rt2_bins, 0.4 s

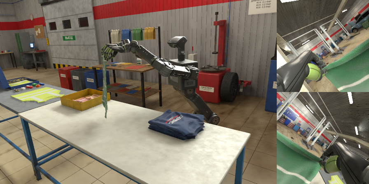R 706 -89 548, 67 2 -74, 74 2 67, 0, tips 15 43 122, 17 59 126, 4 55 125, -12 50 122, -28 52 109. L 721 161 544, 67 -1 -75, -75 3 -67, 1, tips 16 -38 124, 21 -54 126, 6 -54 126, -13 -46 122, -28 -49 110. Base. Camera 920 1676 729, -26 -92 -29, -96 29 -6

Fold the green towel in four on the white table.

0 128 128 128 128 128 128 255 128 128 128 128 128 128 128 128 128 128 128 128 128 128 128 129 128 128 128 128 128 255 128 128 128 128 128 128 128 128 128 128 128 128 128 128 128 140 103 119
